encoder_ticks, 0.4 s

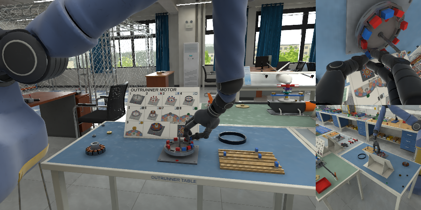R joints 4 122 -66 114 14 29 27, 447 -693 68, 48 45 -76, -6 88 48, 0, tips 0 -11 176, 15 13 179, -15 5 176. Torso joints 656. Base. Camera -493 -601 441, 97 6 -23, 6 -100 -4
2091,3433,1303,3350,2204,2375,2352,0,0,-11,176,15,13,179,-15,5,176,656,0,0,2048

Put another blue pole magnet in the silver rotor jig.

2094,3426,1301,3342,2204,2385,2366,0,0,-3,172,15,3,175,-15,4,175,656,0,0,2048
